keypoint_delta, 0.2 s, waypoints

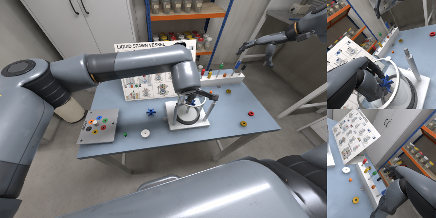R 442 313 528, -1 100 -1, -64 0 77, 96, tips 17 -31 110, 31 124 111, 6 125 112, -20 124 109. L 120 398 341, 2 100 0, -37 1 -93, 6, tips 16 -30 123, 25 -60 124, 6 -45 64, -14 -42 56. Base. Head -15 54. Camera 532, 0 81 59, 100 0 0

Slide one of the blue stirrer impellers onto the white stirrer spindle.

R500500500t500500500i500500500m500501500r500500500 L499499500503500504498500496t500501500i500499500m500500500r500500500
